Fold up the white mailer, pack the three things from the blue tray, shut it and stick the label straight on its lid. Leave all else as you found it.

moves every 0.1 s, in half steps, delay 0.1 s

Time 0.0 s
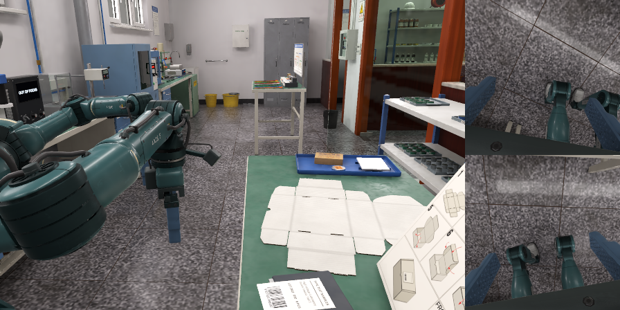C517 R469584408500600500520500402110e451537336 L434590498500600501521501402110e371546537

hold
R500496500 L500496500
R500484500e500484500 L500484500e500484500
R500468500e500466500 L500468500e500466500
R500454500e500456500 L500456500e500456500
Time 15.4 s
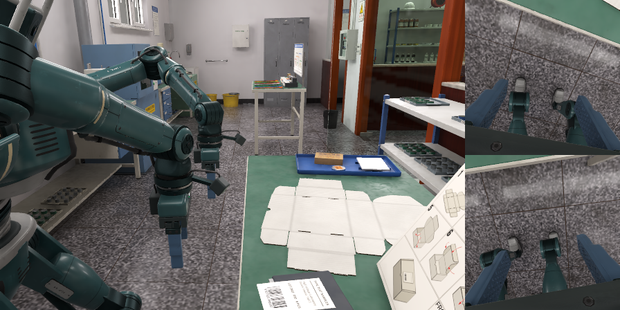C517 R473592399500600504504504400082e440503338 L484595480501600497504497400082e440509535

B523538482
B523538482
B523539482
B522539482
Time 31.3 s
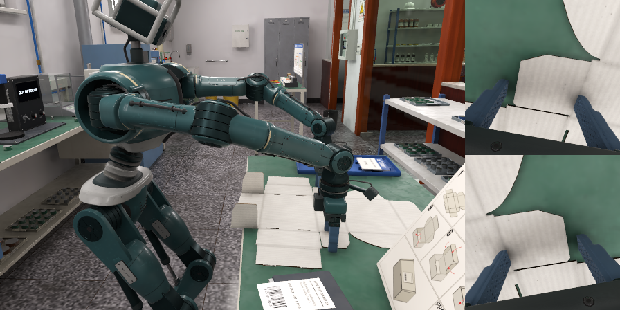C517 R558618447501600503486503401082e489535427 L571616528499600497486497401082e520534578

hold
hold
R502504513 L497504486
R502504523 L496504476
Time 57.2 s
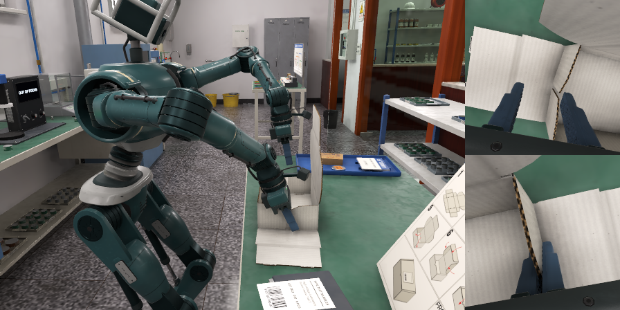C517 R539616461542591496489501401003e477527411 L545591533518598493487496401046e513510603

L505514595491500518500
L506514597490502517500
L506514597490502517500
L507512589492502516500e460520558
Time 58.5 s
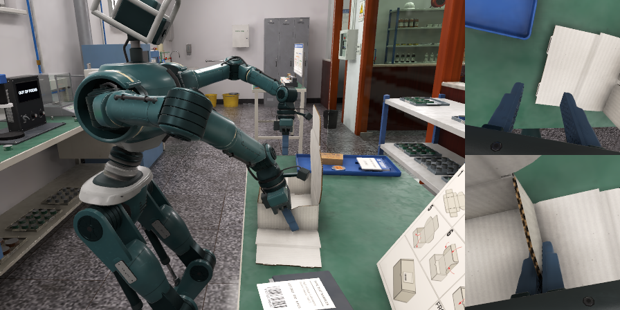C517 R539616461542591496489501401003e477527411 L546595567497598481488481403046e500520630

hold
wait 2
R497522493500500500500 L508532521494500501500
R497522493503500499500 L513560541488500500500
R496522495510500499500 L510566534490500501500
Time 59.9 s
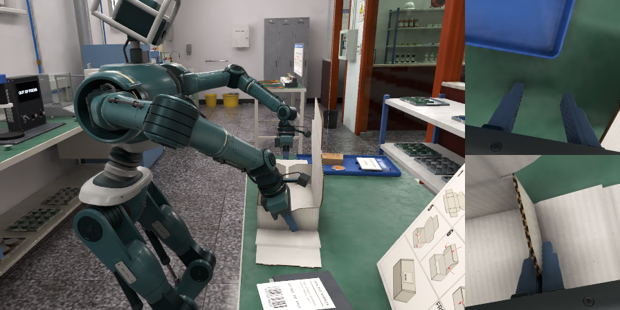C517 R538616461544589510489517402002e471530406 L548613573496596474487473404046e499528632

L502502497
L499502483
R497524498499500502500 L497500467
R497524498490500501500 L498496468494500501500
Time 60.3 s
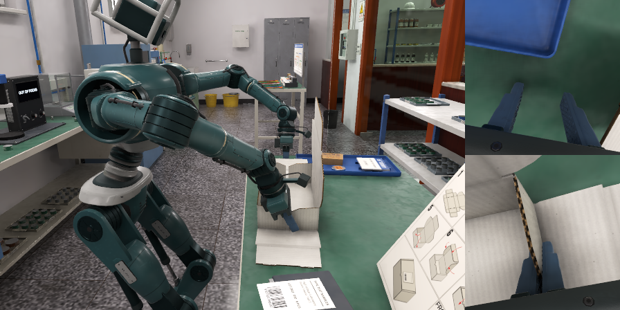C517 R539616461544589511489517402002e471530406 L548614571497596474487473404046e500528631

R498524496482500503500 L499492478490500501500
R496524495477500502500 L499484476490500501500
R496522495479500504500 L496474465492500502500
R497522493486500503500 L494468456494500501500
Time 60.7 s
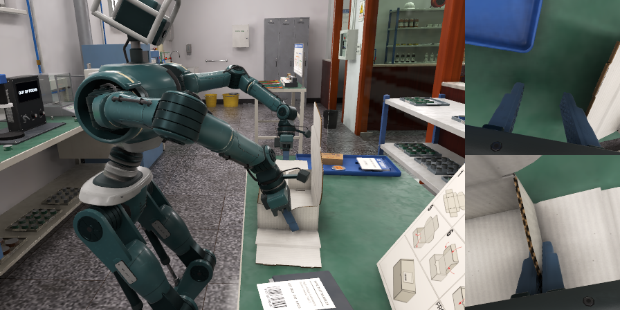C517 R539616461543590499489504401002e475529409 L547611565496595468488467406046e500529631

R497522493494502501500 L493464454
L493456446502500501500
L493450439504500500500e523466467
L493450435506500499500
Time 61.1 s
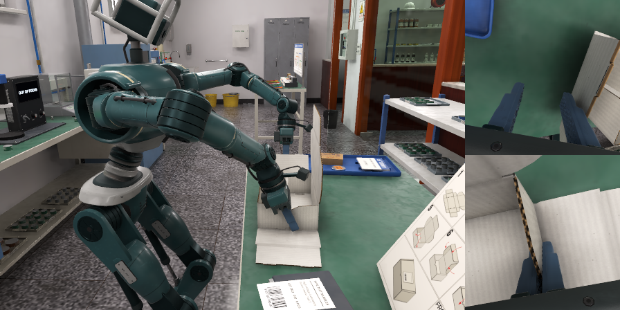C517 R539616461542591496489501401002e477528411 L546602555496594466488466407046e502526628

L493454435
L491462426497500501500
L489470418491500504500
L491484426483500504500e516502474
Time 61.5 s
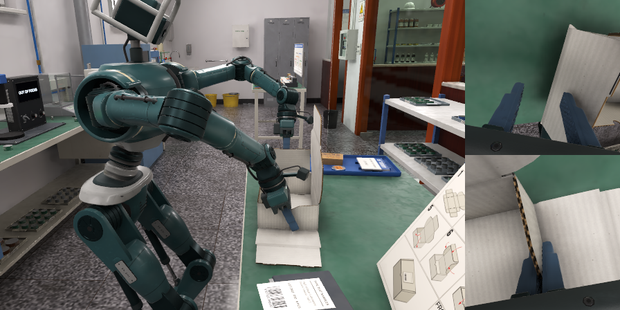C517 R539616461542591495489500401002e477528411 L544592540496594466488466407046e507520620

L494496440479500504500e509508485
L494508452479500504500e508518491
L496516457482500503500e508528495
L497524463485500502500e509530494
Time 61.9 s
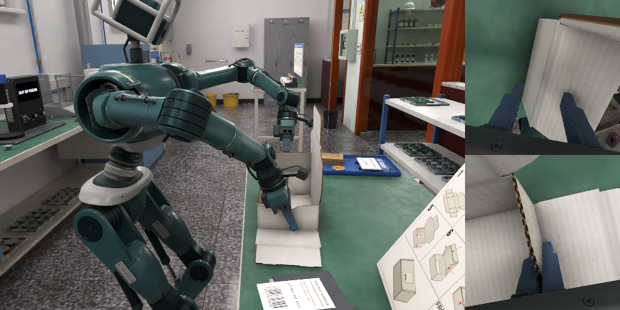C517 R539616461542591495488500401002e477528411 L542591527494588453489453413046e510521616

L499532467491500499500e510520483
Re498508496 L503536472504496490500e513496471
L510536480518492483500e516476458
L517534492524490477500e516462451
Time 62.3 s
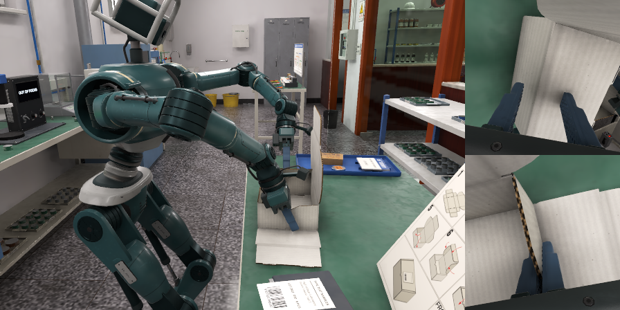C517 R539616461542591495488500401003e477527412 L542598520500588452488453413046e513523610

L521534496527490475484e515462446
L523534500528490473500
L524532503529492471500e514482443
L523534505531492472500e514498447
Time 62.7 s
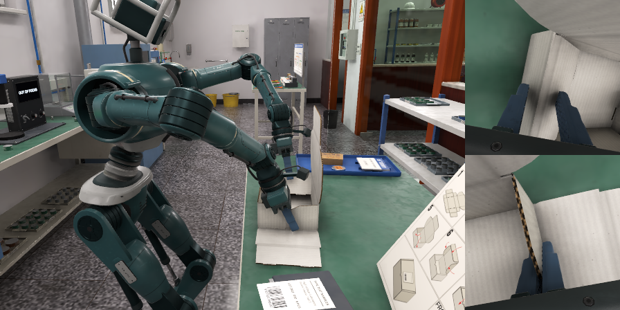C517 R539616461542591495488500401003e477527412 L545603519518593467487469406031e515517602

L522532502532494475500e514506438
L522532499530496474500e514520443
L520530498527496472500e512524451
L513526501517498480500
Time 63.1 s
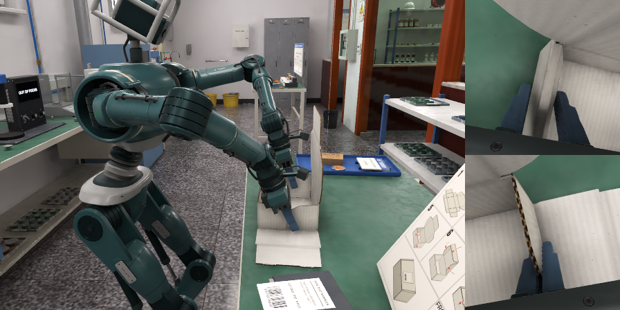C517 R539616461542591495489500401003e477527412 L549609519539592490487495401031e519520587

L508520502509500489500
L506514506
L505510510503498499469
L503506514
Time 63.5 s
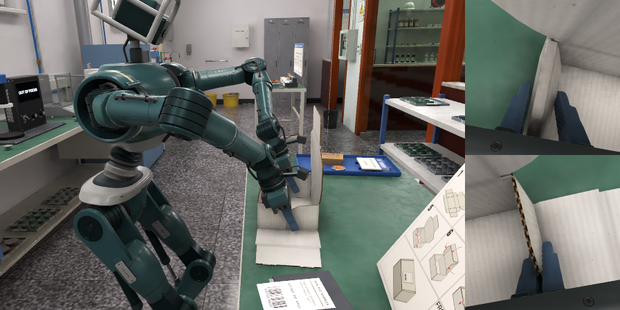C517 R539616461542591495489500401003e477527412 L550611519544590493486498401031e519521585

L506502518504498500500
L506500518
L504502512
hold
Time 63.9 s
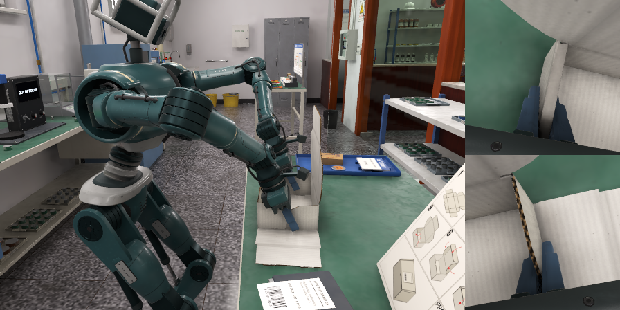C517 R539616461542591495488500401003e477527412 L550611520544590493487499401009e519520587

hold
hold
R497520493500500500508 L502512501500500500508
R497518493 L500522500
L500532500
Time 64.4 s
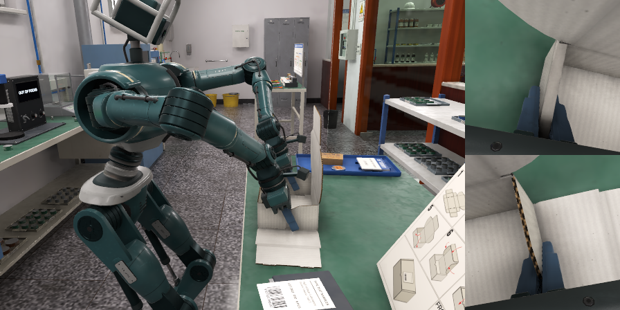C517 R539616461542591495488500401003e477527412 L550611520544590494487500401010e519520586

L500538500e504530498
L500538500e504538505
R496518495 L501544503499500502508e503540507
L501542503500500500500e503536499
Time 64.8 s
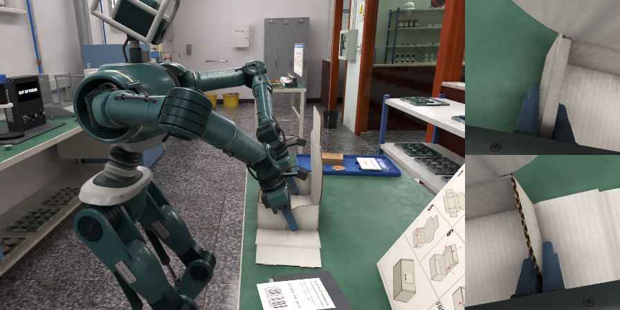C517 R539616461542591495488500401003e478527412 L550614520543590494487500401010e520524586

Le502526497
L503540502
hold
hold
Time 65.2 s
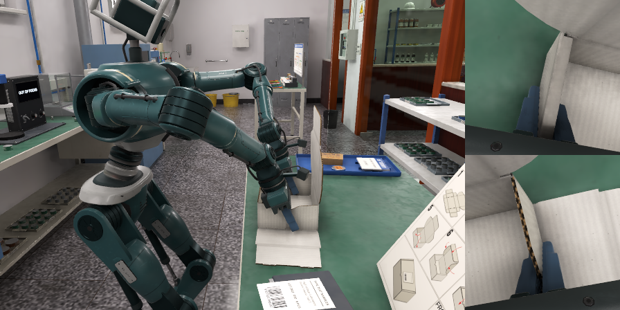C517 R539616461542591495488500401003e478527412 L550614520542591495487500401010e520525587

hold
R498508496500500500490 L504520500499500497490
R500500500 L504502500500500500500
R506498509 L512498507498502499500
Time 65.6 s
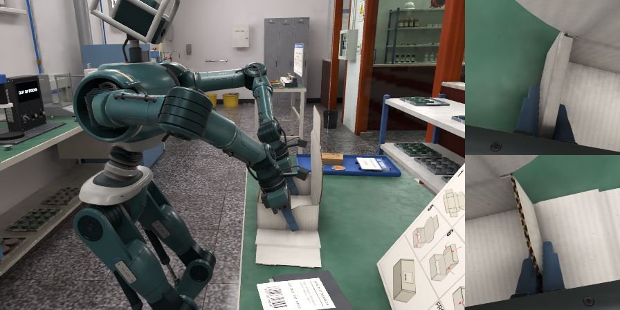C517 R539616461542591495488500401003e477527412 L550614520541591495487500401010e520525587

R515498518502504501500 L525498517499504497500
R524498534502506501500 L538500530499504497500
R530500539502506501500 L545500537499506497500
R526500535502504501500 L539500531501504498500
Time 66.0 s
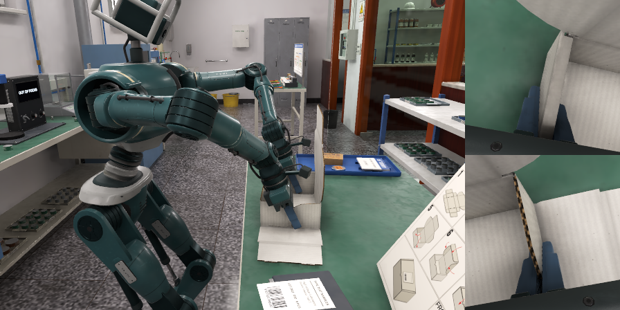C517 R542616465542590493486499401002e481528415 L554614524541591493484500401009e519525591

R518500525502504501500 L529500522501504498500
R508500514 L516500512
hold
hold
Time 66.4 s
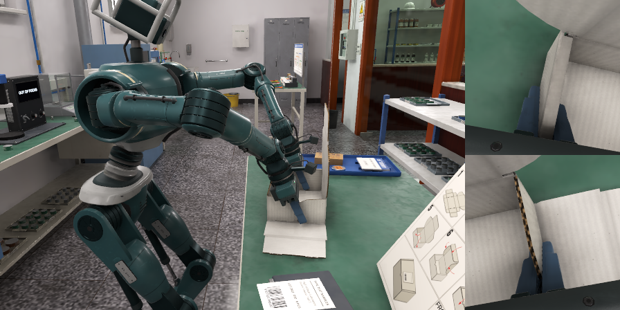C517 R546616471542590492482499402002e485529421 L560614529541591492480500402009e518525595

hold
R500498500 L503508499499498497500e501502494
R500498500500500500531 L503514499499498494500e501504494
hold
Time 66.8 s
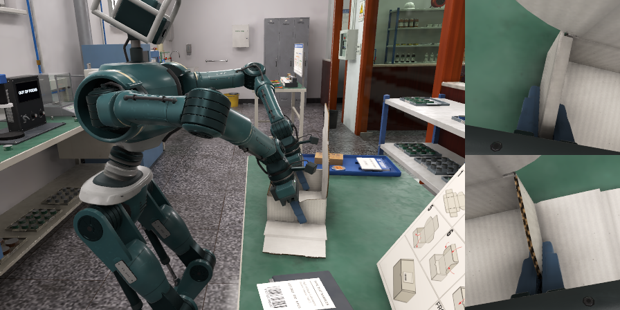C517 R546616471542591492482499402002e485529421 L560614529540591492480500402009e518525595

hold
hold
hold
hold
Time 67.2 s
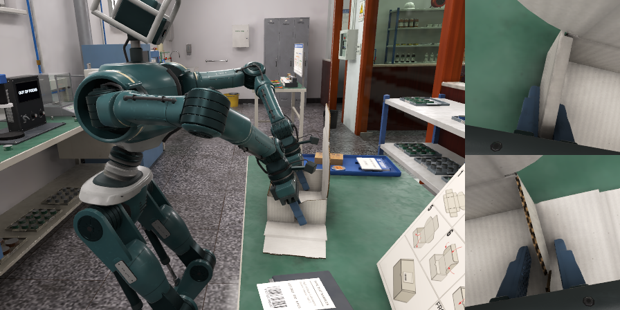C517 R546615471542590492482499402033e485529421 L560614529540591492480500402009e518525594

R500494500501500503500
R496456500503500511500
R490416496505500519500
R487398494505500522500
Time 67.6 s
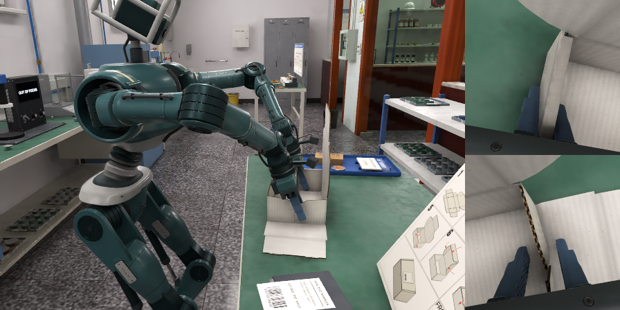C517 R545609471537593493482500402033e485526421 L560614529540591492480500402009e518525594

R487406487506500525512
R482440461510500522500
R477478430513500517500e453496450
R474502409514498516500e442508441
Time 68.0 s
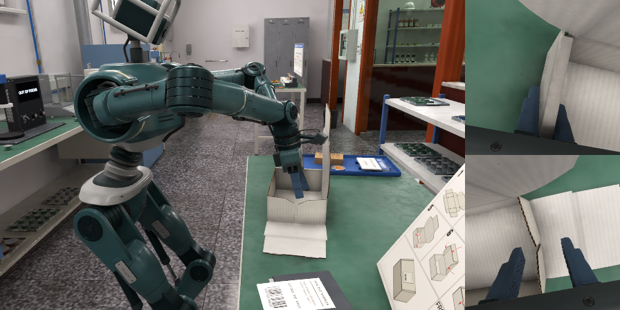C517 R541592464522598499482503402045e479518416 L560614529540591492481500402009e518525594

R474512402517498515500
R475516400517498515500
R473514399515498514500
R474512402515498514500
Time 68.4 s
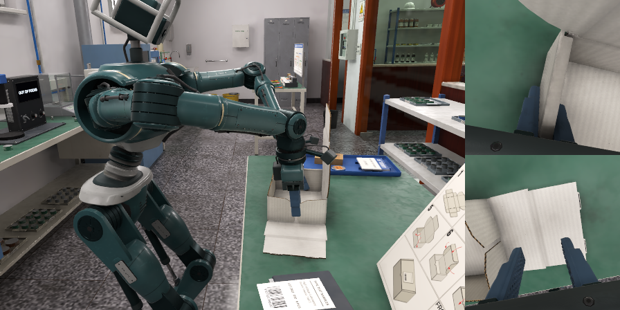C517 R535595443511599511483513402045e466521403 L560614529540591492481500402009e518525594

R475512407515500514500
R486510442509500508500
R495504481
hold
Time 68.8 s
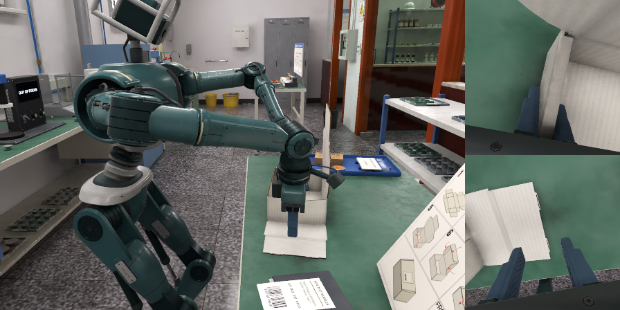C517 R530597427504598520482520404045e458526398 L560614529540591492481500402009e518525594

R502500501
hold
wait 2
R504502500
hold
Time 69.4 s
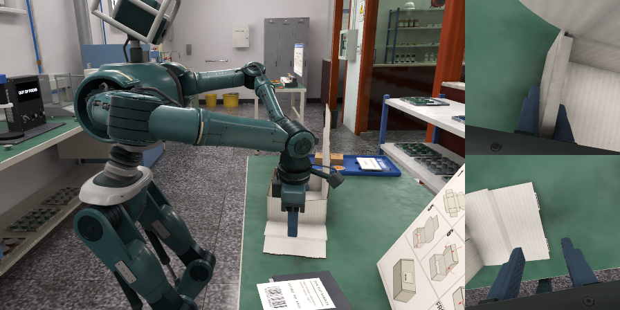C517 R530597427503598519482520404045e458526398 L560614529540591492481500402009e518525594

hold
hold
R491532476506500499500e488510493 L504512500497498493500
R484560457508502498500e481520488 L504512500494498494500
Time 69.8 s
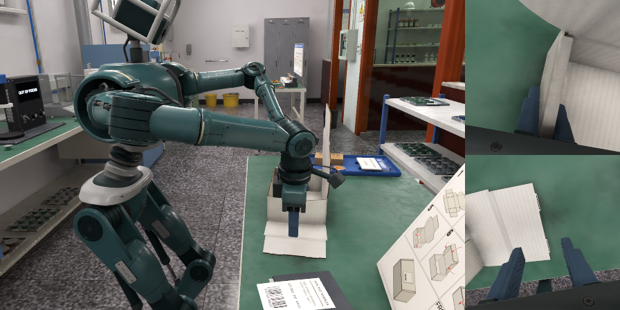C517 R531597427504598520482520404045e458526398 L560614529540591492481500402009e518525594

R489564465508502498500 L504514500489498495500
R497554486506500499500 L504514500482498496500
R501550498506500499500 L503514502476498497500
R502544501 L504514500476498497500
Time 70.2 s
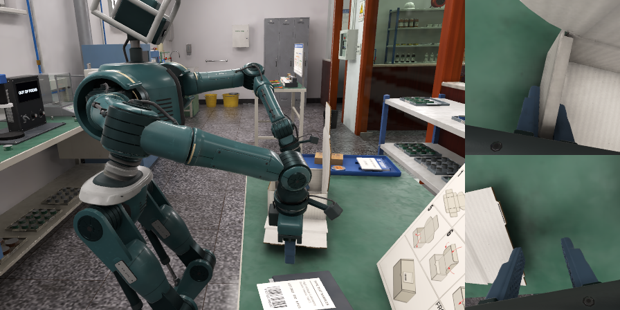C517 R528610421505597525482525405045e456531396 L560614529538591484481491402009e518526598

R501528498 L504514500
L504514500494498494500
hold
hold
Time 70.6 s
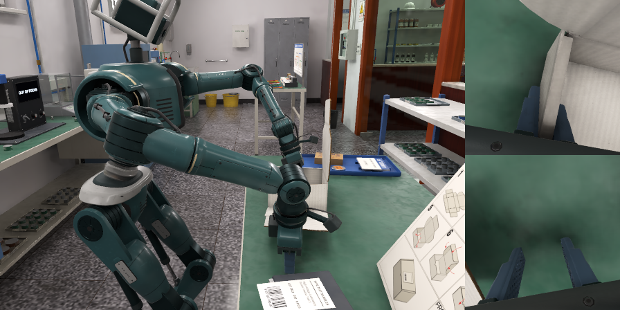C517 R528615421505596526482527405045e457533397 L560614530537590477481483403009e516527603

hold
hold
R506500518
R510500534502500501500 L503514499500498493500
R509496531506500499500 L504514498508498491500
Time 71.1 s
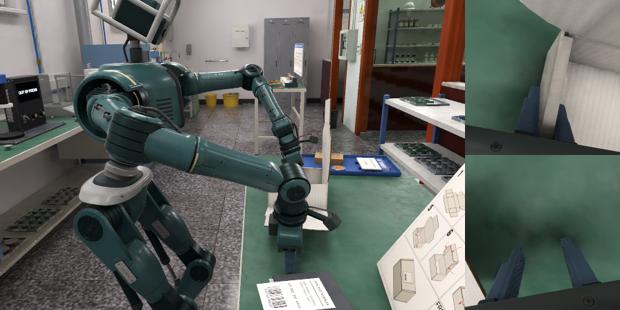C517 R529615423505596526482527405045e457533397 L560614530537590477481483403009e516527603

R505490522510500499500 L504514498516498489500
R504482524510500499500 L504514498521498489500
R507476535510500499500 L504512498519500488500e509496463
R509470543 L503512499511500490500
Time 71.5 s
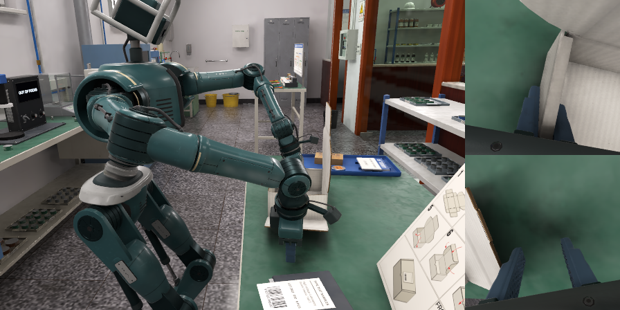C517 R530612429506595532482533407045e458533397 L560614529540591489481496402009e518526597

R509464546
R511456551497500501500
R511452558
R513450562494500501500e529470518
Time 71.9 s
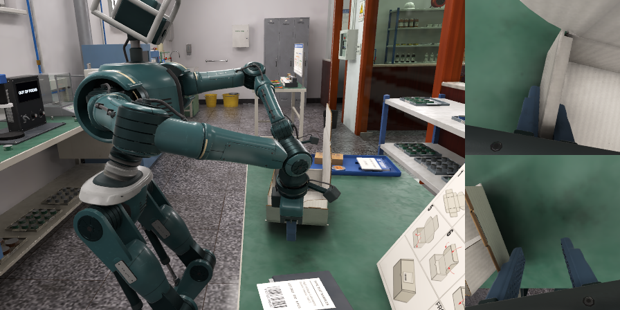C517 R532603439507594533482533408045e460531398 L560614529540591492481500402009e518525594

R514454565e531468522
R514462572503500499500e531480522
R514470577510500499500e526494518
R514482569518500497500e518500513
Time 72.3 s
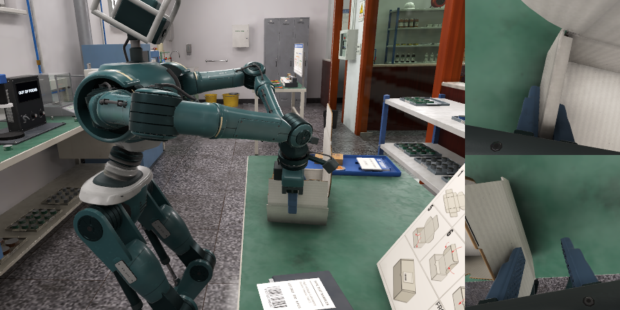C517 R535593454507594533482534408045e465525402 L560614529540591492481500402009e518525594

R512494557521500496500e512514507
R511504547521500496500e508522502
R510514541519500495500e507522504
R509524536515500498500
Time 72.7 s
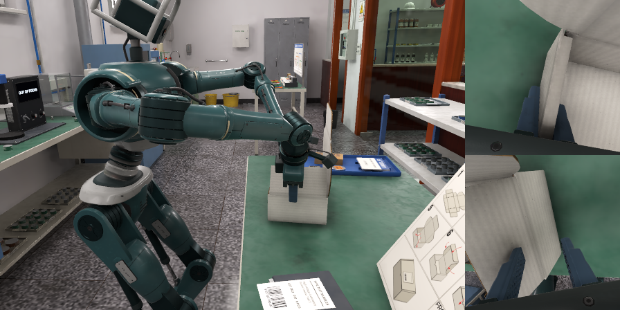C517 R537592466509588546483547414045e469527404 L560614529540591492481500402009e518525595

R508528533509500496500
R512532526495504492500
R516534517479508489500
R518534504469510486500
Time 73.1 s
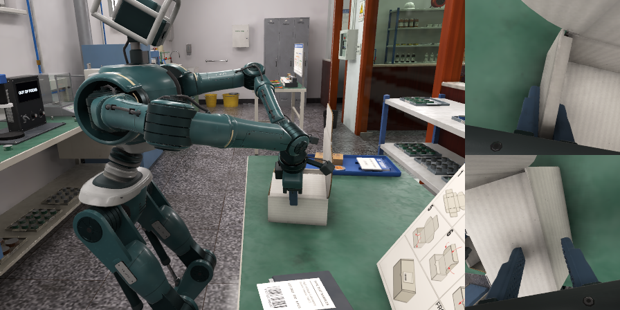C517 R540599473515588545483547413046e472529407 L560614529540591492481500402009e518526595

R519536495467512485484
R520534491466510483500 L503512499
R521532489463508484500
R519534488462508486500
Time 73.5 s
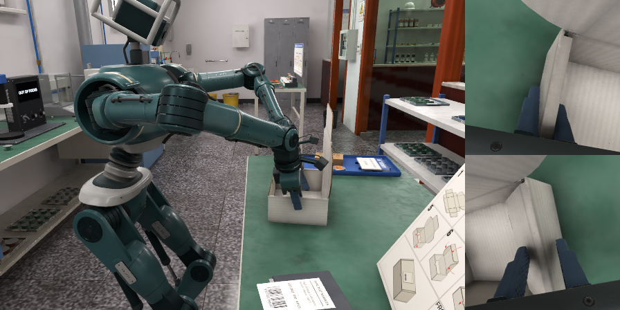C517 R543604473527593525482530406030e476525411 L560614529540591492481500402009e518526595

R518532490462506486500
R518530490463504484500
R519528493468504483500
R513526494478502486500
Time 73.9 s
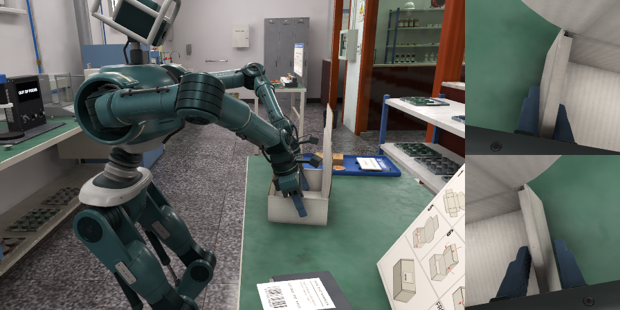C517 R546610472538592500481507402030e483522420 L560614529541591492481500402009e518525595

R505524491487502494500
R501518487494502499500
R499512486497502501469
R499508483
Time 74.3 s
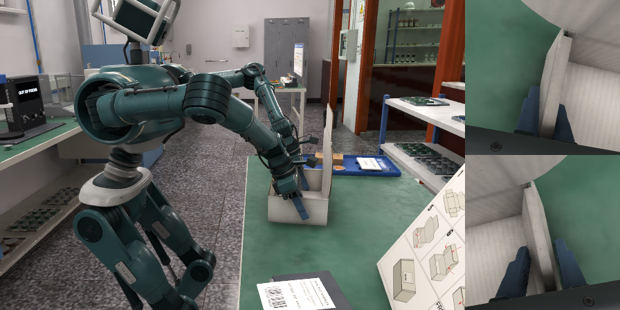C517 R548612472544590493481502402031e487522424 L560614529541591492481500402009e518526594

R498506477
R499504478
R499504483
R500504488
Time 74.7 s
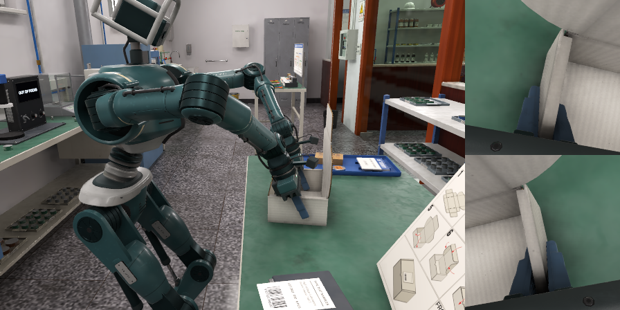C517 R547611471543590494481502402010e485522423 L560614529541591492481500402009e518526594

hold
hold
R508514495497498501497 L503510502499500494508
R511526497
R511536497500498500500 L503508502
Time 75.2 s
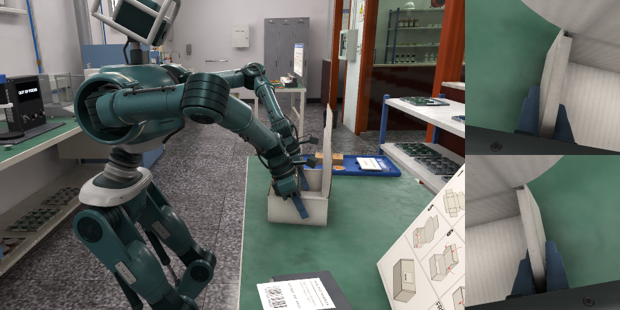C517 R547611471543590492481500402009e486522423 L560614529541591492481500402009e518526594

R508544498502498501508
R507548497
R504544498e504536500
R504544498e502536497
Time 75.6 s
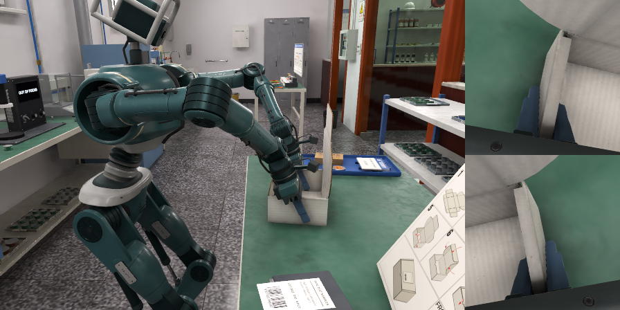C517 R548615470543590492482500402010e487525424 L561614529542590492481500402010e518526594

hold
hold
hold
hold
R504504500500500500500 L504504500500500500500
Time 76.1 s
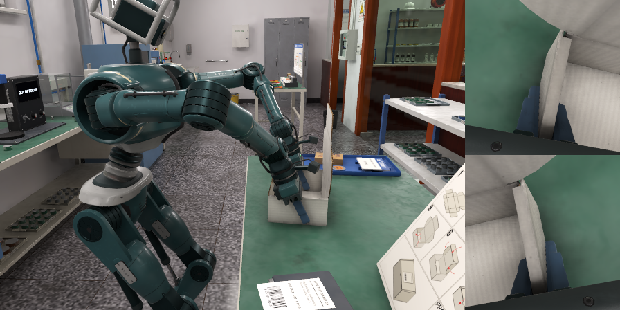C517 R548615470542590492482500402009e487526424 L561614529542590492481500402010e518526594

hold
R507504500 L504504500500500500500
hold
R500502500500500500500 L500502500500500500500
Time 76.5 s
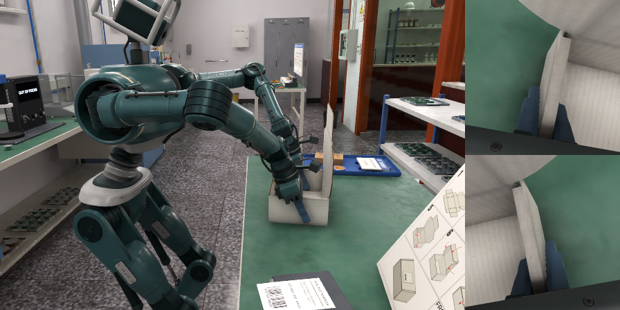C517 R548615471541591492482499402009e487525424 L561614529541591492481500402010e518525594

hold
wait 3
R500500500 L500500500500500500500
hold
hold
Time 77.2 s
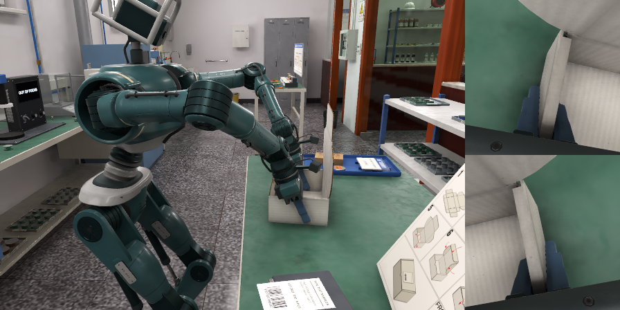C517 R548615470541591492482500402009e487525424 L561614529541591492481500402010e518525594

hold
R500500500500500500526 L500500500500500500526
hold
hold
hold
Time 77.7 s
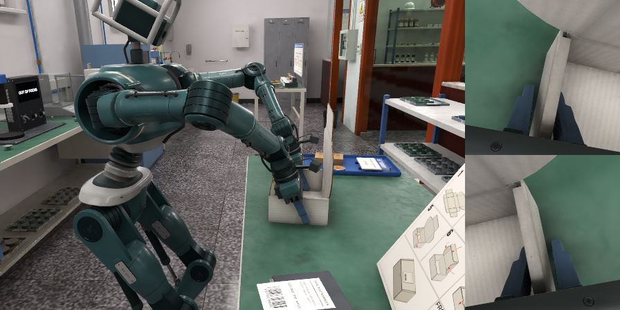C517 R548614471541591492482500402028e487525424 L561614529541591492481500402026e518525595

hold
hold
R497490501500498500500 L497486501
R484460499503498507500 L483448504501500506500
